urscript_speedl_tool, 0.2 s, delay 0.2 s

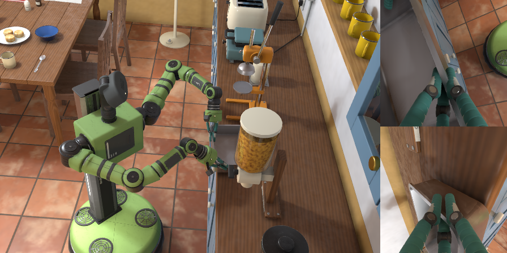R 250 1446 1272, 79 61 4, -50 69 -52, 7. L 196 1448 1449, 2 80 -60, -100 -1 -5, 7. Camera 1501, 4 69 73, 100 -6 0

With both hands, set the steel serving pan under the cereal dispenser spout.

speedl(in_tool([0.178, 0.100, 0.005, -0.11, 0.16, 0.11]), a=5) # right
rq_move(255) # right
speedl(in_tool([0.157, -0.048, 0.115, -0.17, -0.01, 0.20]), a=5) # left
rq_move(255) # left
